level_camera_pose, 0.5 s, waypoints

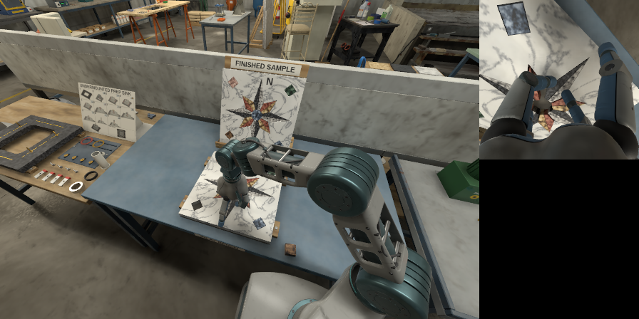R -26 637 370, -1 100 1, -91 -1 41, 20, tips 0 -19 157, 98 0 156, 0 20 157, -98 0 155. Base. Camera 693, 0 73 68, 100 0 0
R493659343499600501409499541020t500500500i500500500m500500500r500500500 B500500500

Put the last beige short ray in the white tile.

R493657343499600501409499541029t500496500i525500483m500504500r477500485
